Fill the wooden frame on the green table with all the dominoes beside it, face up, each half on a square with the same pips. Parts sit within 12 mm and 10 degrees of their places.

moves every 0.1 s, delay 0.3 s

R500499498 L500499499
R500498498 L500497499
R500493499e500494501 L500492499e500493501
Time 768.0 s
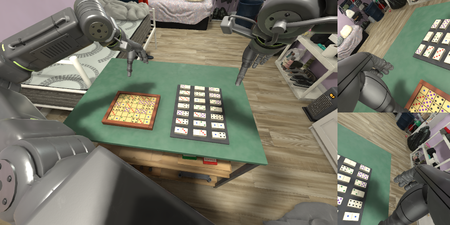C553 R554558327500600500551500586081t513490603i518589604m503590605r489590602l476588586e588500247 L473575358500600500449500414081t513510603i518411604m503410605r489410602l476412586e396552305 E531552

R501485499e500486501 L501485498e500485500
R501477499e500478501 L501477498e500477500
R501471498e500474500 L501471498e501473501
R500468498e500473500 L500468498e501472501
R500468498e499473500 L500468499e501472501
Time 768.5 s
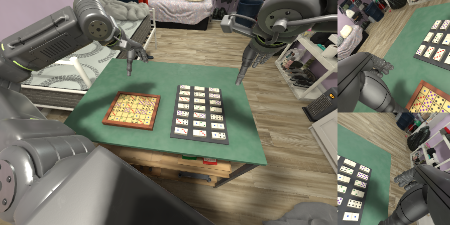C553 R554558327500600500551500586081t513490603i518589604m503590605r489590602l476588586e588499247 L473575358500600500449500414081t513510603i518411604m503410605r489410602l476412586e397551305 E531552

R500471499e500474501 L500470499e501473501
R500473499e500474501 L500473499e501473501
R500474499e500474501 L501473498e500473500
R501473498e500474501 L501472498e500473500
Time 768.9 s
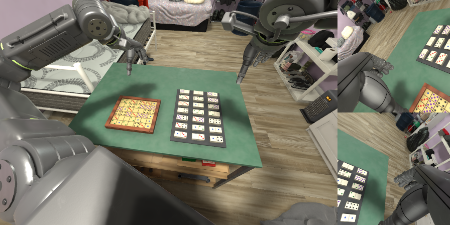C553 R554556327500600500551500586081t513490603i518589604m503590605r489590602l476588586e588499247 L473573358500600500449500414081t513510603i518411604m503410605r489410602l476412586e397550305 E531552

R501473498e500474501 L500473498e500473500
R501472498e500474501 L500472499e500473500
R500473498e499474501 L500473499e500473500
R500474498e499474501 L500473499e500474501
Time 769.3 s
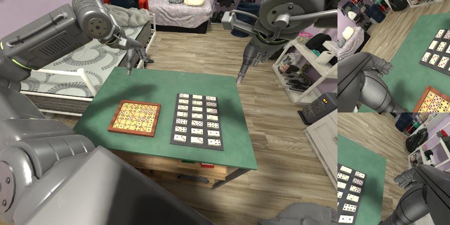C553 R554556327500600500551500586081t513490603i518589604m503590605r489590602l476588586e588500247 L473573358500600500449500414081t513510603i518411604m503410605r489410602l476412586e397552305 E531552

R500476498e500475501 L501476498e500475500
R500481498e500477503 L501481498e499476499
R501488499e500484503 L501488498
Re500493502
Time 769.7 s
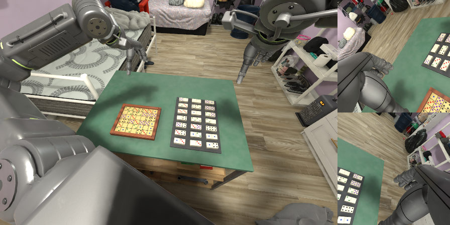C553 R554556327500600500551500586081t513490603i518589604m503590605r489590602l476588586e588499247 L473573358500600500449500414081t513510603i518411604m503410605r489410602l476412586e397550305 E531552

hold
R500499498
hold
hold
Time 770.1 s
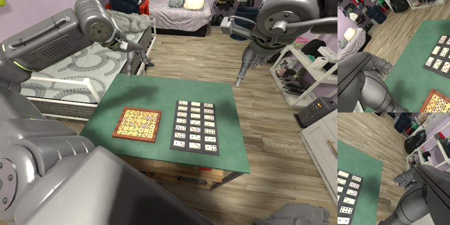C553 R554558327500600500551500586081t513490603i518589604m503590605r489590602l476588586e588500247 L473575358500600500449500414081t513510603i518411604m503410605r489410602l476412586e396552305 E531552

hold
B500501504
B501504512
B502508524
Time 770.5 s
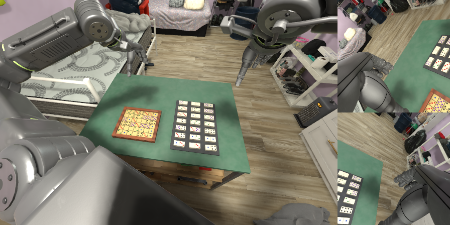C553 R554558327500600500551500586081t513490603i518589604m503590605r489590602l476588586e588500247 L473575358500600500449500414081t513510603i518411604m503410605r489410602l476412586e397552305 E531552

B502512535
B503516546
B503519556
B504521564
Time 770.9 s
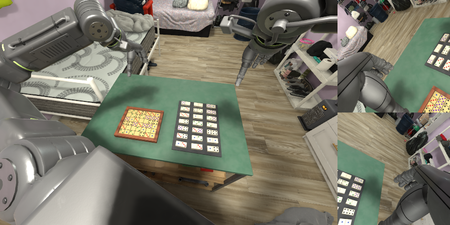C553 R553558327500600500551500586081t513490603i518589604m503590605r489590602l476588586e587500247 L473575359500600500449500414081t513510603i518411604m503410605r489410602l476412586e396552305 E531552

B503524571
B504526576
B504527580
B504527582
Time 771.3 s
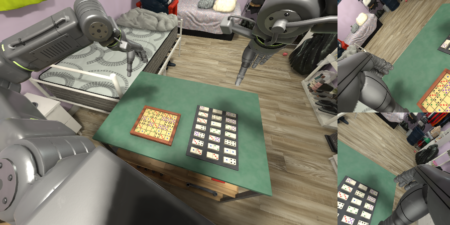C553 R553558327500600500551500586081t513490603i518589604m503590605r489590602l476588586e587500247 L473575358500600500449500414081t513510603i518411604m503410605r489410602l476412586e396552305 E531552

B504528583
B504528581
B504526578
B503524573
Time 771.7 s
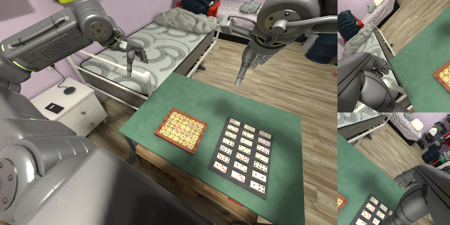C553 R553558327500600500551500586081t513490603i518589604m503590605r489590602l476588586e588500247 L473575358500600500449500414081t513510603i518411604m503410605r489410602l476412586e396552304 E531552

B503522567
B503520559
B503517550
B503514540
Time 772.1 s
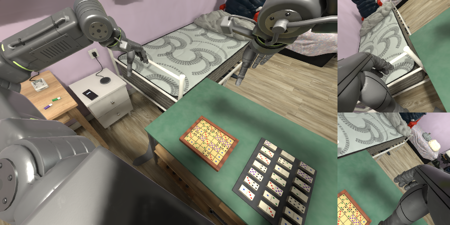C553 R554558327500600500551500586081t513490603i518589604m503590605r489590602l476588586e588500246 L473575358500600500449500414081t513510603i518411604m503410605r489410602l476412586e397552304 E531552

B502510530
B501506518
hold
hold
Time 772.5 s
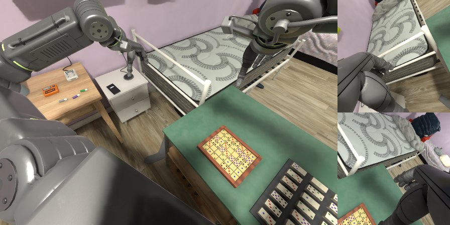C553 R554558327500600500551500586081t513490603i518589604m503590605r489590602l476588586e589500246 L473575358500600500449500414081t513510603i518411604m503410605r489410602l476412586e397552304 E531552

hold
L500499499
hold
hold
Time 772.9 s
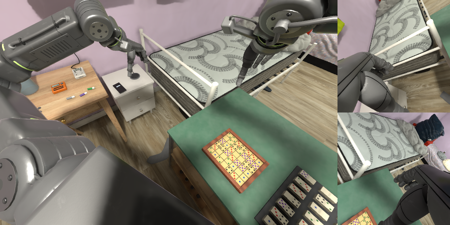C553 R554558327500600500551500586081t513490603i518589604m503590605r489590602l476588586e588500247 L473575358500600500449500414081t513510603i518411604m503410605r489410602l476412586e396552305 E531552

hold
hold
hold
hold
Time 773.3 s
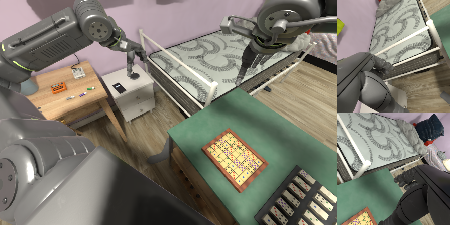C553 R554558327500600500551500586081t513490603i518589604m503590605r489590602l476588586e588500247 L473575358500600500449500414081t513510603i518411604m503410605r489410602l476412586e397552305 E531552

hold
hold
E490501
E466502
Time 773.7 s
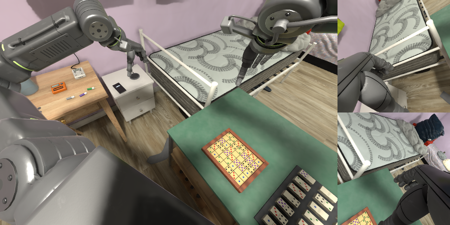C553 R554558327500600500551500586081t513490603i518589604m503590605r489590602l476588586e588500247 L473575358500600500449500414081t513510603i518411604m503410605r489410602l476412586e396552305 E531552

E433505
E399507
E372509
E355510
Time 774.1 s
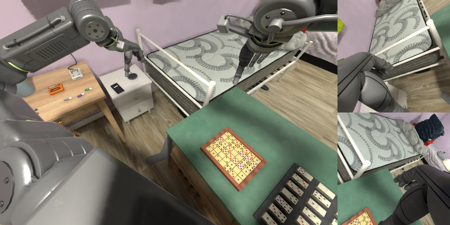C553 R543558332500600500542500591081t513490603i518589604m503590605r489590602l476588586e586500256 L459575355500600500458500409081t513510603i518411604m503410605r489410602l476412586e389552293 E525553

E350510
E357510
E378508
E409506
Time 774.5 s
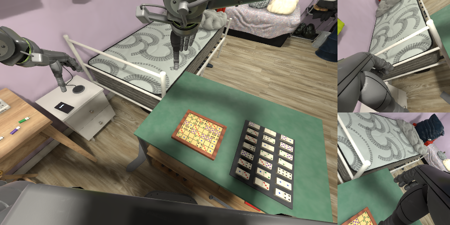C555 R491557340500600500495500600081t513490603i518589604m503590605r489590602l476588586e564499292 L407574321500600500505500400081t513510603i518411604m503410605r489410602l476412586e373551234 E497555

E446504
hold
hold
hold
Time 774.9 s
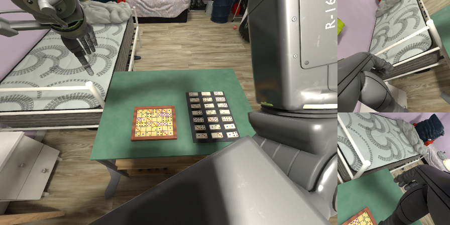C557 R440557322500600500448500585081t513490603i518589604m503590605r489590602l476588586e527499315 L375573265500600500552500415081t513510603i518411604m503410605r489410602l476412586e387551172 E469557

hold
hold
hold
hold
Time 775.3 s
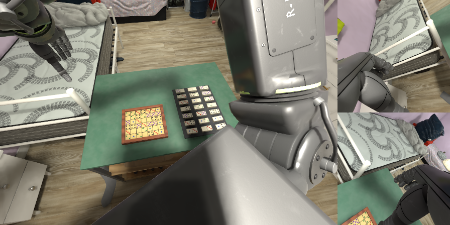C557 R435557318500600500443500582081t513490603i518589604m503590605r489590602l476588586e522498316 L373573257500600500557500418081t513510603i518411604m503410605r489410602l476412586e391550166 E465557

Ri499500500m500493500r500498500
Ri497500500m500474495r500479500l501492504
Ri496500500m501456478r501454487l503466504
Ri496500500m502458461r502451465l506448486
Rm501476465r502469455l505458464
Rr501491470l502481464
Rr500499487l500498478
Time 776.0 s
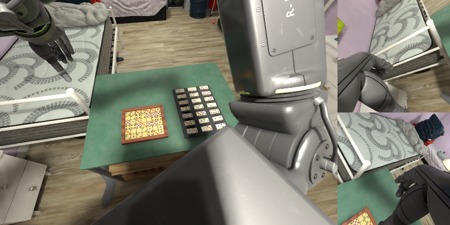C557 R435557318500600500443500582062t513490603i513589604m504540575r491537578l481541582e522498316 L373573257500600500557500418081t513510603i518411604m503410605r489410602l476412586e391550166 E465557

Rm500499498r500500496l500500494
Rm500500499l501500498
R501500500498501501500l501500498
R500503500495504503500
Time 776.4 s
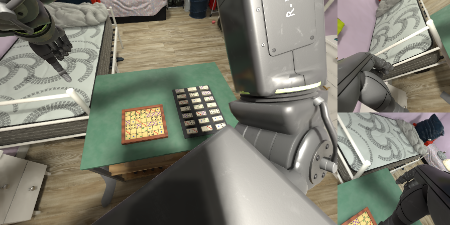C557 R435557318500600500443500582061t513489603i513589604m505536563r491534556l482533552e522498316 L373573257500600500557500418081t513510603i518411604m503410605r489410602l476412586e391550166 E465557

R499506500489509506500l500500499e500505505
R497510500483515509500e501507507
R495512501476521512500e502510510
R492514502470527514500e502513513
R490516505463534516500e503516516
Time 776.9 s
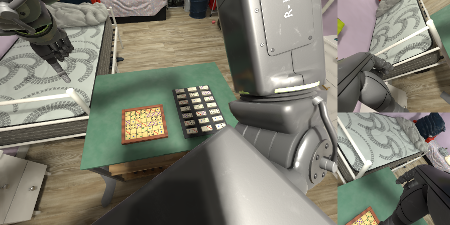C557 R434558318494599489450507587061t513489603i513589604m505537563r492534555l482533550e523500318 L373573257500600500557500418081t513510603i518411604m503410605r489410602l476412586e391550166 E465557

R488516509458541518500e504519518
R486516514452548518500e506523520
R486515521447556518500e508526521
R486516531442562517500e509528521
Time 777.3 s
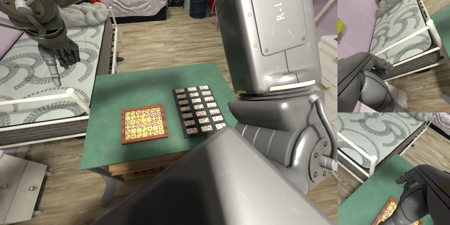C557 R429564318467584458481538591061t513489603i513589604m505537563r492534555l482533550e524505323 L373573257500600500557500418081t513510603i518411604m503410605r489410602l476412586e391550166 E465557

R489517542437569516500e510530521
R493521554433574514500e512533521
R500527565428579512500e514535521
R510535576425582511500
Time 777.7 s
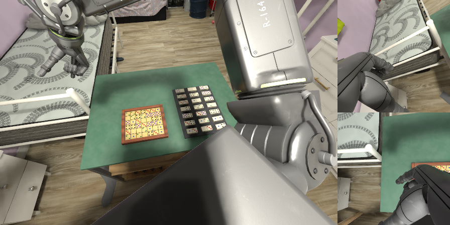C557 R423567325425546453517582555061t513489603i513589604m505537563r492534555l482533550e527514330 L373573257500600500557500418081t513510603i518411604m503410605r489410602l476412586e391551166 E465557

R522544584422585511500
R535554588420587513500
R548563588420589515500
R563571588421590518500
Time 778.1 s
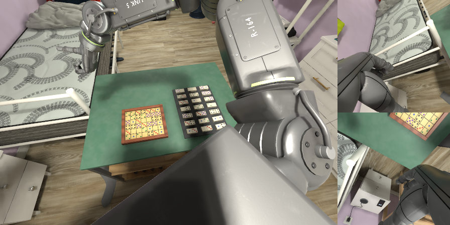C557 R422576350403517517508589455061t513489603i513589604m505537563r492534555l482533550e532526337 L373574257500600500557500418081t513510603i518411604m503410605r489410602l476412586e391551165 E465557

R590578601429596525500
R630585618444606530500e537549507
R640575606454607534500e536547504
R621558573460601541500e530539499
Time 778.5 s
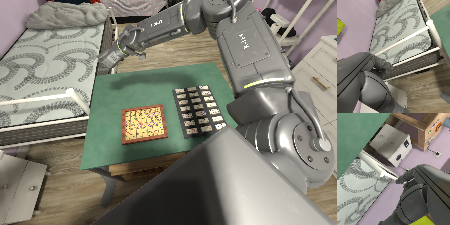C557 R444603388460558571416508446061t513489603i513589604m505537563r492534555l482533550e540540341 L373574257500600500557500418081t513510603i518411604m503410605r489410602l476412586e391551165 E465557

R592541540466593549500e520532498
R578535521473588550500e515529497
R575534510480584547500e512526497
R576534502485580541500e511523496
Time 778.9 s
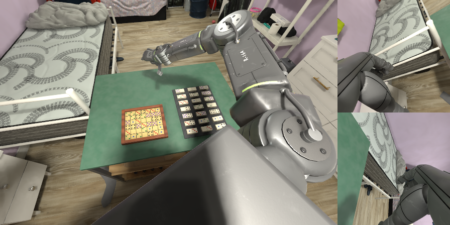C557 R487627416504588547431469566061t513489603i513589604m505537563r492534555l482533550e550554341 L373573257500600500557500418081t513510603i518411604m503410605r489410602l476412586e390551165 E465557

R574533494490575535500e511521495
R571530488494569529500e509519496
R565526482497563523500e509516496
R558522479499556517500
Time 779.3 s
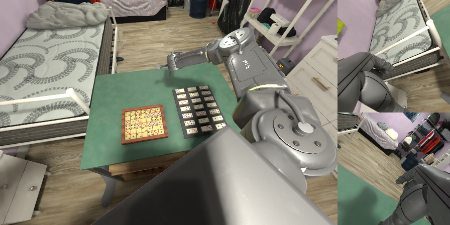C557 R510638419492596528522474594061t513489603i513589604m505537563r492534555l482533550e556562340 L373573257500600500557500418081t513510603i518411604m503410605r489410602l476412586e391550165 E465557

R548517478500549513500
R540514479500541509500
R531510482501532506500
R522507486501522503500
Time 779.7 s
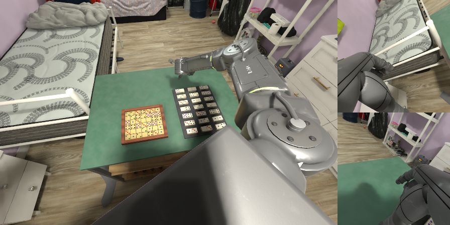C557 R534648412488594533588495547061t513489603i513589604m505537563r492534555l482533550e560567338 L373573257500600500557500418081t513510603i518411604m503410605r489410602l476412586e390550165 E465557

R513503491501514502500
hold
hold
hold
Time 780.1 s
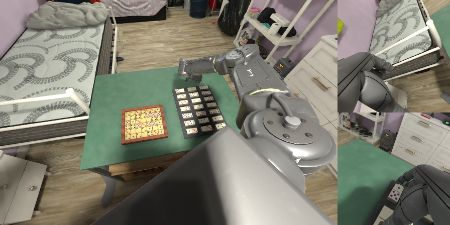C557 R544651407494593537599500517061t513489603i513589604m505537563r492534555l482533550e562570337 L373573257500600500557500418081t513510603i518411604m503410605r489410602l476412586e390550165 E465557

hold
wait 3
R501498498
hold
R501499499
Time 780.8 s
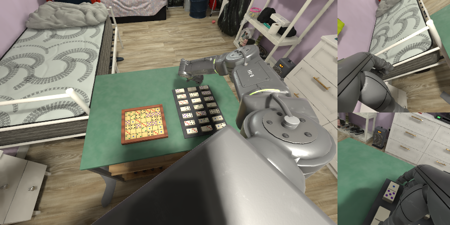C557 R544651407494593537599500515061t513489603i513589604m505537563r492534555l482533550e562570337 L373573257500600500557500418081t513510603i518411604m503410605r489410602l476412586e390550165 E465557

hold
hold
R498515499t500503501i500493502
R496530498t500508501i500491501
R495540498499499500500t500510501i500492501e473525498
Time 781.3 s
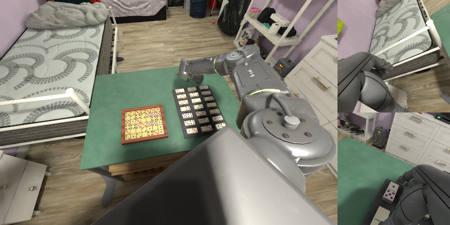C557 R544651407494593537599500515061t513490603i513589604m505537563r492534555l482533550e562570337 L373573257500600500557500418081t513510603i518411604m503410605r489410602l476412586e390550165 E465557

R495538498t500505500e472525497
R497525499t500503501i500496501
R499512499t500501500i500499500
hold
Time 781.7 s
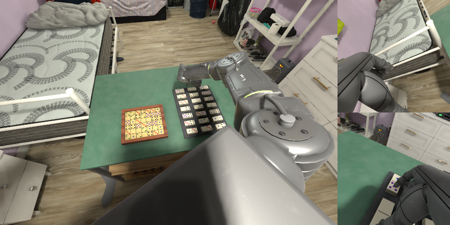C557 R542664407494593536599500515047t513499604i513579605m505537563r492534555l482533550e555577337 L373573257500600500557500418081t513510603i518411604m503410605r489410602l476412586e390550165 E465557

hold
Ri500501500
R501501499
R501506499501500499500
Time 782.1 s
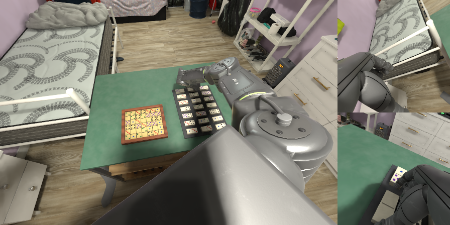C557 R542666407494593536599500516045t513500605i513578605m505537563r492534555l482533550e552579336 L373573257500600500557500418081t513510603i518411604m503410605r489410602l476412586e390551165 E465557

R501512499t500502500i500498500
R501512499t500504500i500496500
R500509499t500504500i500496500
Rt500504500i500496500
Rt500504500i500496500
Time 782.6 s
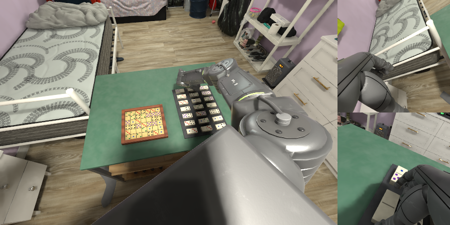C557 R542669407495593537599499516043t513501605i513577605m505537563r492534555l482533550e550582335 L373573257500600500557500418081t513510603i518411604m503410605r489410602l476412586e390551165 E465557

Rt500501500i500501500
Rt500503500i500496500m500500499
Rt500508500i500491500m500500497r500500498l500500498
R501496499t500512500i501487500l501500498
R501482499m500500497r500500498l501500498
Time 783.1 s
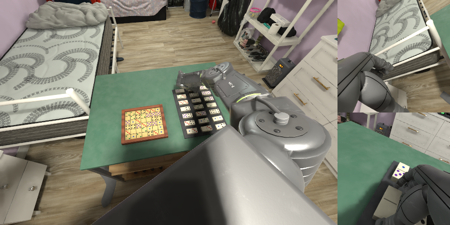C557 R542670407495593537599499516039t513505604i513574605m505537562r492534555l482533550e549583335 L373573257500600500557500418081t513510603i518411604m503410605r489410602l476412586e390551165 E465557

R500468499500499501500t500513500i501487500m500500497r500500498l501500498
R497468496499493503500r500500498
R492477491499486506500t501513499m500500497r500500498l500500498
R486486486497475509500r500500498l500500498e537475498
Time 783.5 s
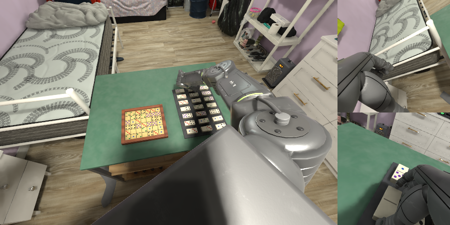C557 R542666406495593537599499516037t512505605i513573606m505537558r492534553l483533548e553579336 L373573257500600500557500418081t513510603i518411604m503410605r489410602l476412586e390551165 E465557

R480489481496466512500
R476491479494460513500m500500498r500500498l500501498
R475492477492458514500
R474493478491458512500
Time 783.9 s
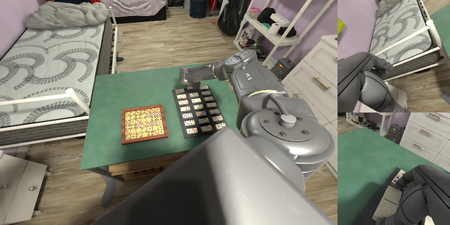C557 R537659403478592531592509539037t513505604i513573606m505537556r492534551l482533546e566571336 L373573257500600500557500418081t513510603i518411604m503410605r489410602l476412586e390551165 E465557

R474493479491458511500m500501498r500501498l500501499
R472494479491459509500
R472495479491459508500e500490502
R471496480491460506500
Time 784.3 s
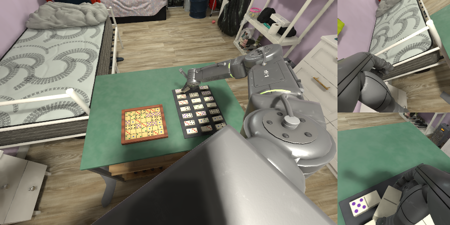C557 R527657394455589505560526576037t513505604i513573606m505537554r492534549l482534544e576566333 L373573257500600500557500418081t513510603i518411604m503410605r489410602l476412586e390551165 E465557

R471495481492460504500
R470496480494461503500r500501499l500501499
R469497479495461502500
R469498478496462501500
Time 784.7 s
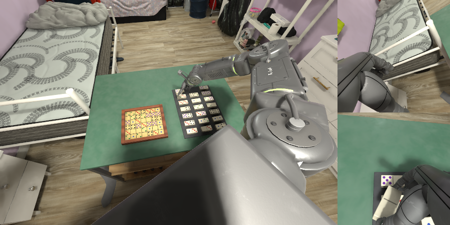C557 R517655386455585473517538591038t513505604i513573606m505538552r492535548l482534543e575563334 L373573257500600500557500418081t513510603i518411604m503410605r489410602l476412586e390550165 E465557

R469499477498463501500
R469499476499464501500
R469500476501464501500
R469501476503465501500
